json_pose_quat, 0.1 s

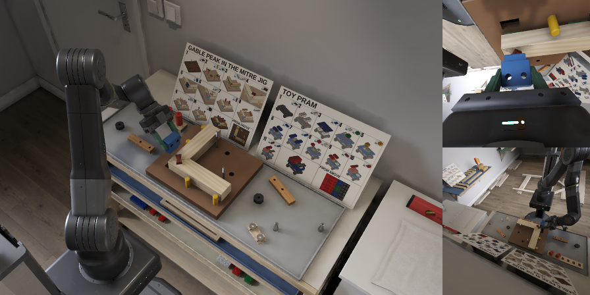R 487 99 163, -5 -66 -75, 100 -8 0, 57. Base. Camera -173 -611 1226, 53 39 -75, 59 -80 0
{"arm": {"position": [0.487, 0.099, 0.163], "rotation": [0.240, 0.688, 0.634, -0.259], "gripper": 0.057}, "base": [0.000, 0.000, 0.000]}

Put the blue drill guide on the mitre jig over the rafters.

{"arm": {"position": [0.481, 0.121, 0.136], "rotation": [0.268, 0.658, 0.649, -0.272], "gripper": 0.048}}
